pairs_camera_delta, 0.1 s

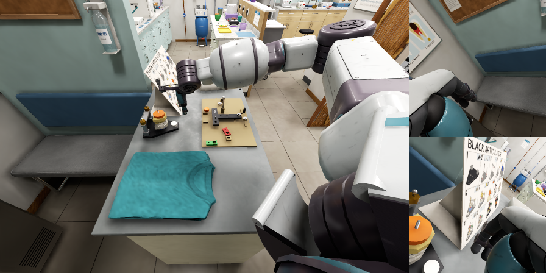R -105 -146 776, 0 65 76, -24 -74 63, 41, tips 22 27 153, 34 89 155, 9 88 154. L -565 -72 226, 0 70 72, 73 49 -48, 119, tips 22 14 152, 30 -130 154, 6 -130 154. Base. Head -47 45. Camera 577, 0 -70 -71

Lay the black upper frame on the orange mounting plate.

R: position x=+23 y=+1 z=+6 rotation rx=-0.5 ry=-7.4 rz=-6.8 grip=-4 thumb thumb_x=+0 thumb_y=+1 thumb_z=+0 index index_x=+0 index_y=-2 index_z=+0 middle middle_x=+0 middle_y=-1 middle_z=+0 | L: position x=+0 y=+0 z=+0 rotation rx=+0.0 ry=+0.0 rz=+0.0 | base forward=+0 left=+0 turn_left=+0.0
